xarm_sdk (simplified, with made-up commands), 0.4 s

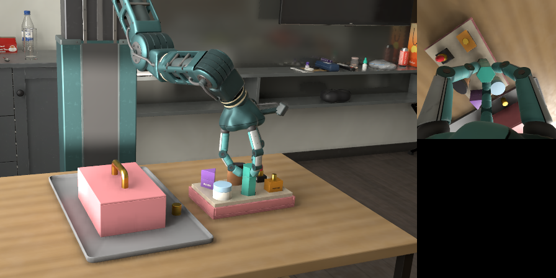R 581 195 94, 21 15 -97, 54 -84 -1, 26, tips 0 -23 152, 17 10 152, -19 11 152. Base. Camera 1623 -352 514, -88 38 -29, 38 92 5
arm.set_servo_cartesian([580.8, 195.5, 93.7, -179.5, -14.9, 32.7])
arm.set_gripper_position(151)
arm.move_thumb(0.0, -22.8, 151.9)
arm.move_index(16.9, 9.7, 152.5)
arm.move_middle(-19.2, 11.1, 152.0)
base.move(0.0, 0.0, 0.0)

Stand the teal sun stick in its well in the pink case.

arm.set_servo_cartesian([580.4, 195.4, 87.9, -179.5, -14.9, 32.7])
arm.set_gripper_position(65)
arm.move_thumb(0.0, -15.6, 148.9)
arm.move_index(8.6, 3.6, 148.4)
arm.move_middle(-11.2, 4.1, 148.0)
base.move(-0.2, 0.0, 0.0)
